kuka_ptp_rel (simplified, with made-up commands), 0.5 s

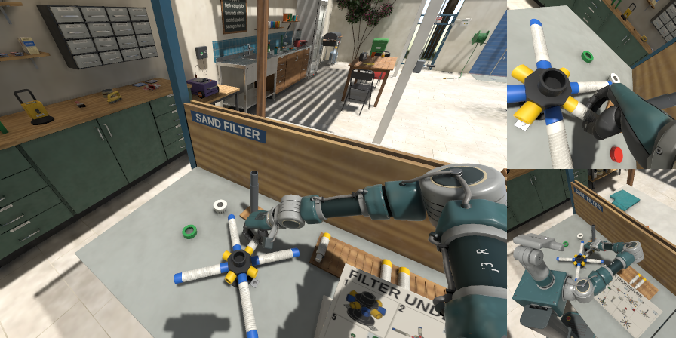R joints 91 44 -123 101 66 -22 23, 533 -80 72, 1 -1 -100, 64 77 0, 22, tips 15 29 124, 24 66 125, 7 66 125, -10 43 56, -22 42 51. Torso joints 808. Base. Camera 141 -17 683, 78 -11 -61, -14 -99 0

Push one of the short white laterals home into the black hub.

PTP_REL {A1 0.00, A2 -0.01, A3 -0.03, A4 -0.06, A5 0.11, A6 0.05, A7 -0.10}
GRIP(28.9)
SET_thumb({thumb_x -1.5, thumb_y -17.6, thumb_z 4.7})
SET_index({index_x 0.7, index_y 9.7, index_z 2.1})
SET_middle({middle_x 0.5, middle_y 10.6, middle_z 3.4})
